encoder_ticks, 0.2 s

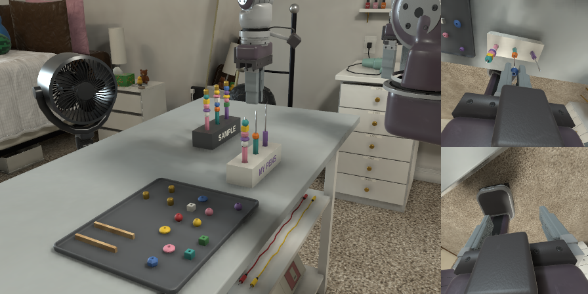R joints 18 -1 33 121 0 27 -18, 313 -271 997, 0 0 -100, 0 -100 0, 94. L joints -11 35 12 97 0 37 28, 473 111 969, 0 0 -100, 30 -95 0, 15. Torso joints 751. Base. Camera -163 826 1206, 68 -65 -35, -69 -72 -1
2252,2040,2428,3422,2049,2351,1844,94,1928,2441,2181,3151,2051,2466,2367,15,751,0,0,2048

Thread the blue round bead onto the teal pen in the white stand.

2252,2040,2428,3422,2049,2351,1844,94,1928,2444,2184,3153,2051,2459,2366,13,751,0,0,2048
